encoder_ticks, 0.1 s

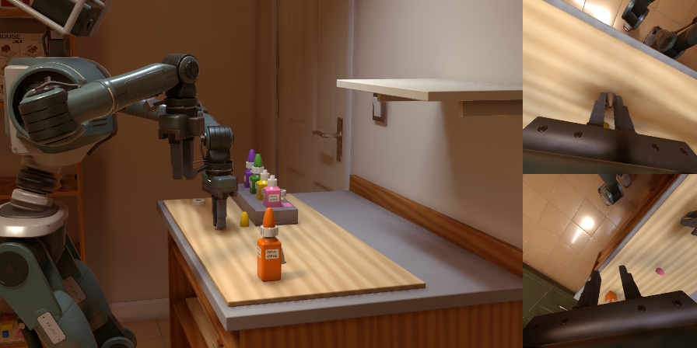R joints 91 83 -74 125 -80 103 -109, 333 -346 1063, 1 0 -100, 45 89 0, 33. L joints 76 -3 -90 78 -104 88 -78, 416 -98 890, 1 0 -100, -36 93 0, 15. Torso joints 417. Base. Camera 358 -1782 1320, 9 98 -18, 100 -10 0
3082,2989,1204,3473,1135,3221,805,33,2910,2017,1024,2935,860,3045,1160,15,417,0,0,2048

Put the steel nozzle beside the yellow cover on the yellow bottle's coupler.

3082,2988,1204,3473,1135,3221,806,33,2937,2044,1052,2953,883,3075,1145,12,417,0,0,2048
